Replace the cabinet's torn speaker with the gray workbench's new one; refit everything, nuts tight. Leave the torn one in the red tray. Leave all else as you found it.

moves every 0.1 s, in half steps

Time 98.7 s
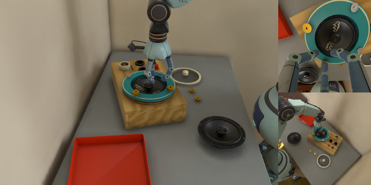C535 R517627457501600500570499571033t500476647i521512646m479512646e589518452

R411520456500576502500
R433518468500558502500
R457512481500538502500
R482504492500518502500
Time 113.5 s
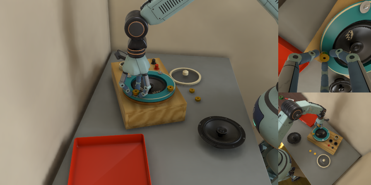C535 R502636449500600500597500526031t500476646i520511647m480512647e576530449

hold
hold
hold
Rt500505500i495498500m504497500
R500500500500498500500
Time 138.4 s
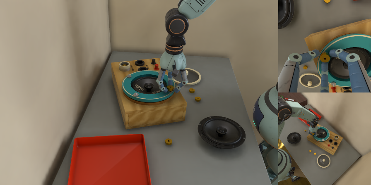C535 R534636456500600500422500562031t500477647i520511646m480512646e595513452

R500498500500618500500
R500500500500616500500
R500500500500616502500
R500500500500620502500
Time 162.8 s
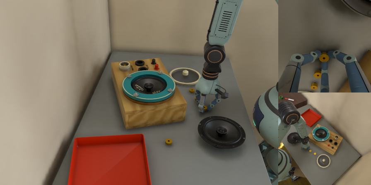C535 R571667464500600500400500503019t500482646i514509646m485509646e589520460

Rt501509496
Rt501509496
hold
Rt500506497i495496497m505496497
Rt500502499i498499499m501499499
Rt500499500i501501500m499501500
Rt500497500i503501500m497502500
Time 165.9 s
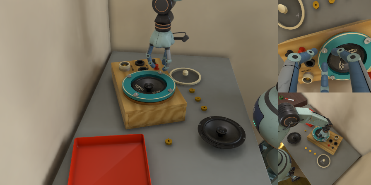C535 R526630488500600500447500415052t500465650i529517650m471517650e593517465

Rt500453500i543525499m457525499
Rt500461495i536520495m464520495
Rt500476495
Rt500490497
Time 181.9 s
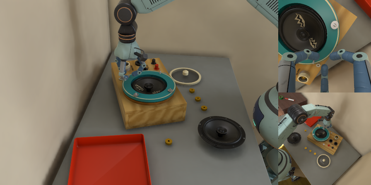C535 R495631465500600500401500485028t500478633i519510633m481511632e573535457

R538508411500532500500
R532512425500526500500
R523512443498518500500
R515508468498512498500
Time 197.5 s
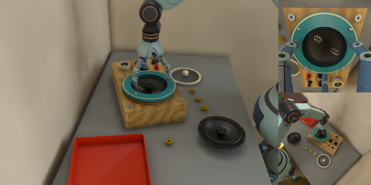C535 R514631469500600500404500530126t500429647i561536647m439535647e586522457

R502512500t500506499i491495499m509495499
R502512500t500505500i490494500m510494500
R500512500t500505500i490494500m511494500
R500512500t500507500i489494500m511494500
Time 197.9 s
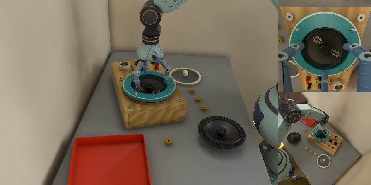C535 R514634469500600500404500530103t500437647i550529647m450529647e584523458

R500512500t500508500i490494500m511494500
R500510500t500508500i490494500m511494500
R500512500t500508500i490494500m510494500
R500512500t500509500i490494500m510494500
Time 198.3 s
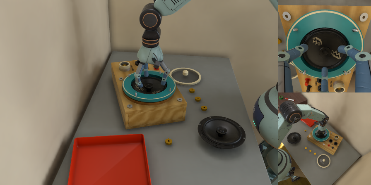C535 R514637469500600500404500530077t500447647i538522647m463522647e583524458

R500512500t500509500i490494500m509495500
R502512500t500512500i496497500m504497500
R502512500t500512500i496498500m504498500
R500512500t500512500m502499500
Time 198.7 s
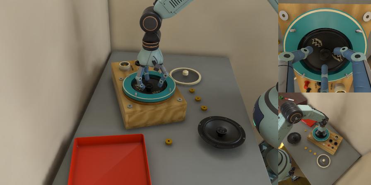C535 R515639469500600500404500530056t500461647i530517647m471517647e582525458

R500512500t500502499i494497499m506497499
R500512500t500504500i499499500m501500500
R500512500t500503499i497498499m503498499
R500512500t500503500i501501500m498501500
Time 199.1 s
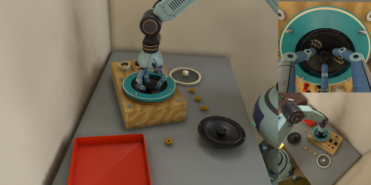C535 R514642469500600500404500530046t500467646i526515646m474515646e581526458

R500510500
R500506500m498501501
hold
hold
Rt500504501i497498501m504497500
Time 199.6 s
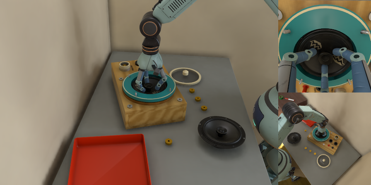C535 R514643469500600500404500530047t500469646i527516646m472516647e581526458

hold
Rt500504500i496497500m505497500
Rt500506500i495497500m505498500
Ri495497500m505498500
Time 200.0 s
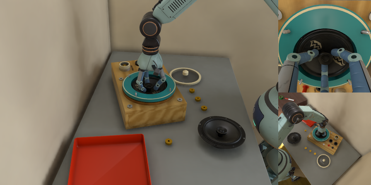C535 R514643469500600500404500530036t500475647i523514647m478513647e581526458

Rt500505500i499500500m505497500
Rt500501500i498499499m501499500
Rt500511495i484491492m515492493
Rt500520490i473484485m525486485
Rt500521489i471484483m527485483
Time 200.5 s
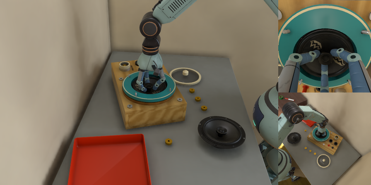C535 R514644469500600500404500529030t500479646i522512646m480511646e581526458

Rt500520490m526486484
Rt500521489i470484482m527485483
Rt500523488i467482479m530484480
Rt500526486i465481476m533482477
Rt500527484i463480474m534481474
Rm534482475
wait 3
R500494500
R500490500
R498484500
R500476500
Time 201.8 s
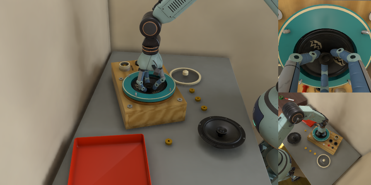C535 R514643469500600500404500529029t500480645i522512646m481511646e581526458

R502470500
R502462500
R500464500
R500470500
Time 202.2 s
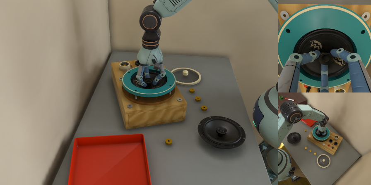C535 R514637469500600500404500529029t500480645i522512646m480511646e583524458

R500478500t500526486i463480474m535483475
R500482500500498500500
R502486500500492500500
R502488500500484500500
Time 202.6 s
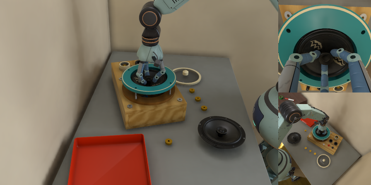C535 R514635469500600500404500527029t500480646i522513646m481511646e584523458

R502490500500478500500
R500492500500476502500
R500494500500478502500
R502496500500482500500
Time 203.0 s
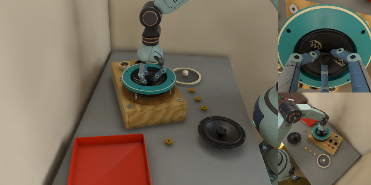C535 R514635469500600500401500510029t500480646i522513647m481511646e584523458

R502500500500490500500
R502502500500496500500
R502504500
R502506500
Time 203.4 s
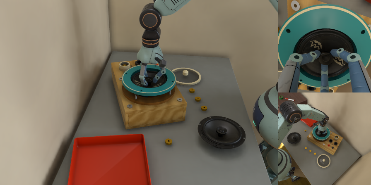C535 R514637469500600500400500505029t500480646i522513647m481511646e584523458

R502508498i462480473m536484474
R502510498
R502512500
R500510500
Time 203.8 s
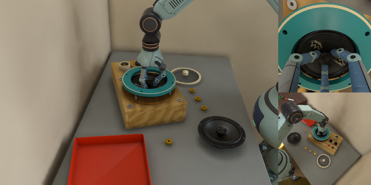C535 R514640469500600500400500505029t500480646i522513647m481512646e582525458

R500508500i463481474
R502504500
R502500500
R502500500
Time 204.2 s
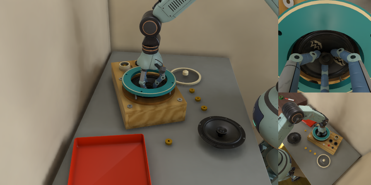C535 R514643469500600500400500505029t500480645i522513647m481512646e581526458

hold
hold
hold
R500500500t500513494i479489490m520491490
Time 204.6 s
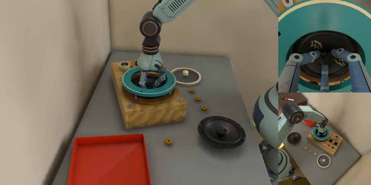C535 R514643469500600500400500505029t500480645i522513647m481512646e581526458

Rt500499500i499500500m501500500
Rt500498500i502501500m498501500
R500496500t500497500i503502500m497502500
R500492500t500489500i508505500m492505500
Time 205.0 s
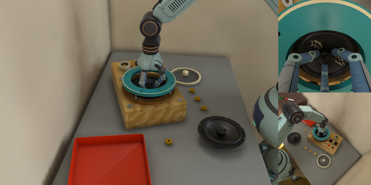C535 R514643469500600500400500505036t500477646i525514647m478513647e581526458

R502486500t500474500i519511499m481511500
R502484500t500469500i524514499m474514500
R500484500t500478500i517510499
R500484500t500489500m489506499
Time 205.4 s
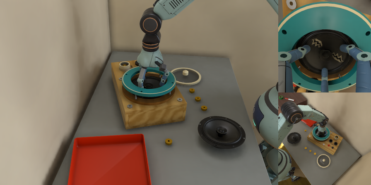C535 R514640469500600500400500505087t500450646i546527647m455526647e582525458

R502484500t500491500
R502482500t500491500i502501500m497502500
R500482500t500496500
R500484500t500500501m499500500
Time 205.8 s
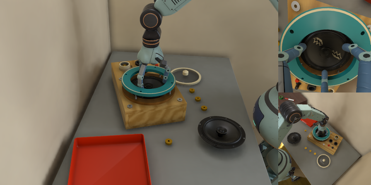C535 R515636469500600500400500505099t500441647i549529646m451529647e584523458

R498486500t500502500
R498490500
R500496500
Rt500501500
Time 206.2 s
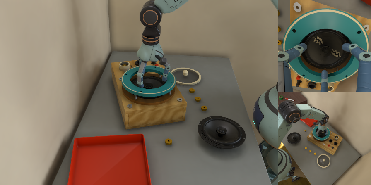C535 R514634469500600500400500505098t500443647i549529646m451528647e585522458

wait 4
R500502500
hold
hold
hold
R496500500
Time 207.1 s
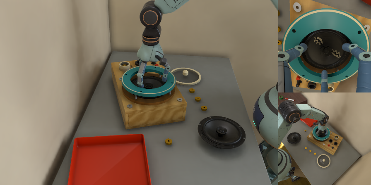C535 R514634469500600500400500505098t500443647i549529646m451528647e585522458

R492500502
hold
hold
hold
Rt500488500i510506500m490506500
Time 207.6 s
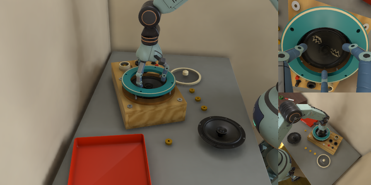C535 R513634469500600500400500505098t500443647i549529646m451528647e584523458

hold
Ri508504500
R500500500500502500500m494504499
Rt500494499i506503499m493505499
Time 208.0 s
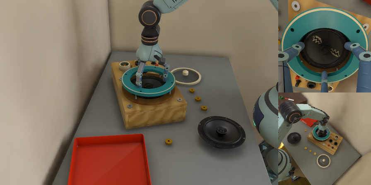C535 R514634469500600500400500506110t500436647i555531647m446531647e584523458

Rt500493499i507504499m492505499
Rt500492498i508505498m491506498
R500500500500502500500t500491498i509505498m490507498
Rt500490498i510506498m489507497
Rt500489498i511506498m488508497
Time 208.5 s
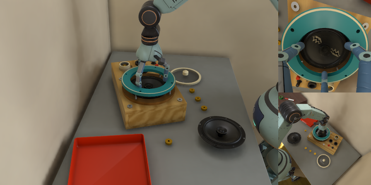C535 R514634469500600500400500507110t500436647i555532648m446531648e584523458

R500500500500502500500t500488497i512507497m487508496
Rt500487497i513507497m486509496
Rt500485497i514508496m485510496
Rt500484497m484510495
R500500500500498498500t500483497i515509496m483511495
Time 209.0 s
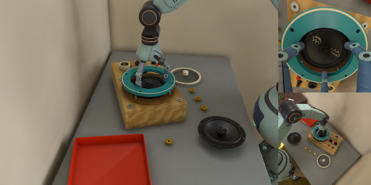C535 R513634469500600500400500508110t500436647i555531648m446531648e584523458

R500500500500494500500i516510495m482512494
Rt500483496i517511495m481513494
Rt500483496i518511494m480514493
Rt500482496i519512494
Rm479515493
Ri520513493m478516492
Rt500481495i521513492m477516491
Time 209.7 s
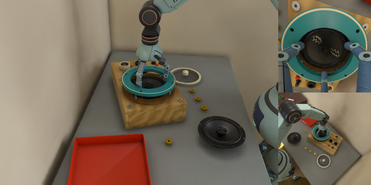C535 R514634469500600500400500505111t500436647i555532647m445531648e584523458

Ri522514492m476517491
Rt500480495i523514492m475517491
Ri524514491m474518490
Rt500479494i525515490m473518489
Rt500478494i526515490
Rm472519488
Rt500477494i527515490m471519488
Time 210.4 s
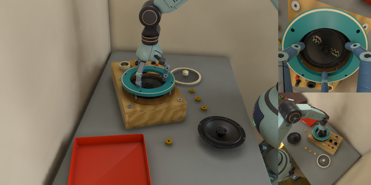C535 R514634469499600500400499505111t500437647i555533647m445532648e584523458

Ri528515489m470519487
Rt500476494
Rt500475493i529516488m469519486
Ri530516488m468520485
R500498500i531516488m467520485
R500494500i531516487m466520484
R500490500t500474493i532516487m465521484
R500488498t500473492i532517486m465521483
R498482500i533517486m464521483
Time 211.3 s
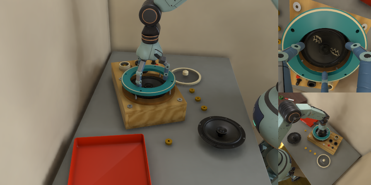C535 R514632469500600500400500505112t500437647i556533647m445532647e585522458

R500478500i534517485m463522482
R500478500t500473492
R500482500i535518484m462522481
R500488500m461523480
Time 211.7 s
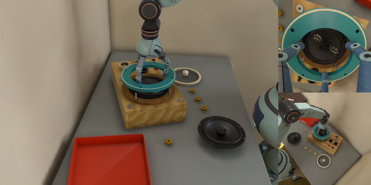C535 R513628469500600500400500505112t500437646i556533647m445532647e586521457

Ri536518484
Ri537518483
Rm460523479
hold
R502498498t500472492i538519482
R510496492
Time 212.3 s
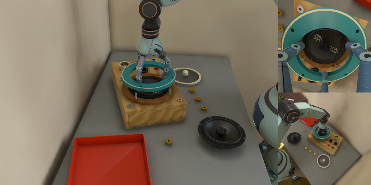C535 R514628469500600500400500505112t500437646i556533647m445532647e587520457

R522494483
R537492473i539519481m460522479
R549488463
R561486450
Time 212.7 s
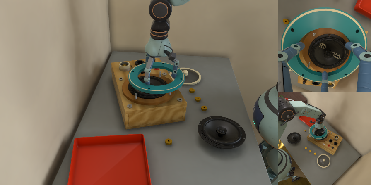C535 R523626462499600500400499505112t500437646i556533647m445532647e593516455

R571488442i540519480
R574490440
R578492438
R578496438498500498500i541520479
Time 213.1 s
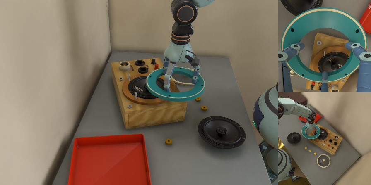C535 R539625448499600501400499505112t500437646i556533647m445532647e605508449

R578500438
R576502438
R574504440
R574510440t500471491
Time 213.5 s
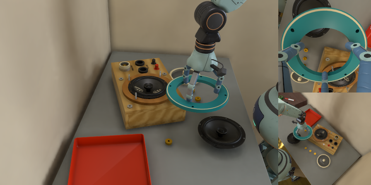C535 R556626435499600500400499505112t500437646i556533647m445532647e616503446

R576520440m459521479
R569534446
R561544450i541520479
R549546461
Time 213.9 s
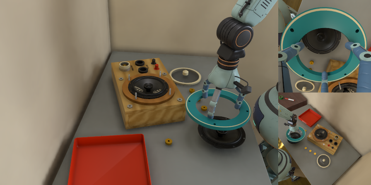C535 R571634423499600500400499505112t500436646i556532647m445532647e620502442

R539542469
R527532479t500472492
R516518488
R508508494
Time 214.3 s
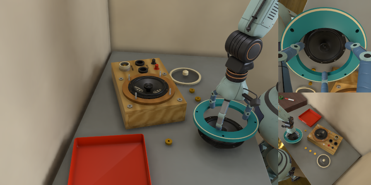C535 R576640419500600500400500505112t500436646i556532647m445532647e616504439

Rt500473492
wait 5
Rt500474493
hold
hold
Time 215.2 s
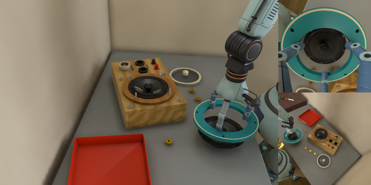C535 R576640419500600500400500505112t500437646i556532647m445532647e616504439

hold
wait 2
R502510500
R502524500t500475493
R500536500
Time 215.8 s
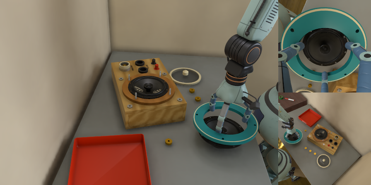C535 R576644419500600500400500505112t500437646i556533647m445532647e613505438

R500542500t500475494
R502536500i541519479m459521479
R502524502
R502512502m459520479
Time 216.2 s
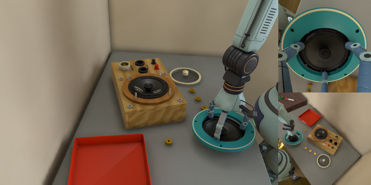C535 R576651419500600500400500505112t500437646i556532647m445532647e606508435

hold
Rt500476494
Rm459521480
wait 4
R500500500
R500504500
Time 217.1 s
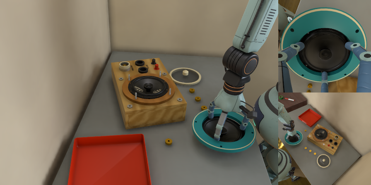C535 R576652419500600500400500505112t500436646i556532647m445532647e605509434

R500508500t500477495
R500508500
R500500500
hold
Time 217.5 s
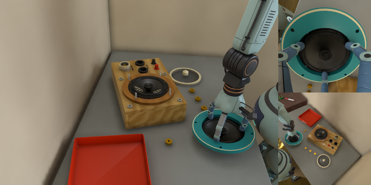C535 R576653419500600500400500505112t500437647i556533647m445532647e604509434

hold
hold
hold
Rt500476494
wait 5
Rt500475493i542518479
hold
hold
Rt500500499i508502497m494502498
Rt500508500i495496499m506496500
Rt500510501i492495500m509494500
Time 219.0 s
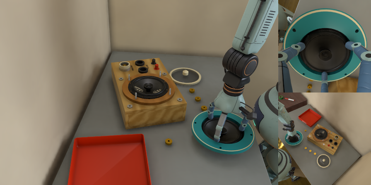C535 R576653419500600500400500505107t500441646i555531646m446531646e604509434

R500500500500502500500t500510500i488494500m511494500
Rt500506500i488494500m511494500
R500498498t500504500i489494500m511494500
R500486500t500504500i489494500m511494500
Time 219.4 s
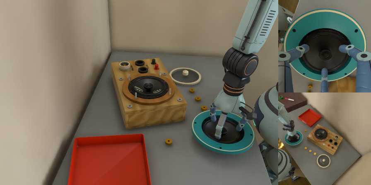C535 R576652419500600500400500506080t500449647i541523646m460523646e604509434

R498470502500498500500t500505500i489494500m510494500
R486456512500500500500t500510500i490494500m510494500
R471444523500504500500t500512500i495497500m504498500
R453432537500508498500t500512500i496498500m504498500
